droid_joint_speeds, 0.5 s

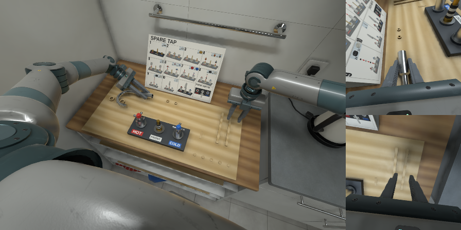R joints 78 23 -99 93 -102 78 -112, 599 -70 115, 0 0 -100, 9 -100 0, 37. L joints 52 53 -79 50 137 -68 -112, 615 429 27, 9 -73 -68, -99 -11 -1, 29. Torso joints 827. Base. Head 24 56. Camera 121 31 739, 50 23 -83, 41 -91 0

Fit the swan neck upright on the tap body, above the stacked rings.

[0.00, 0.00, 0.00, 0.01, 0.00, 0.00, 0.00, 0.71, 0.29, 0.17, -0.27, 0.50, -0.31, 0.12, 0.52, 0.88, 0.000, 0.000, 0.000, 0.000, 0.00, 0.00]
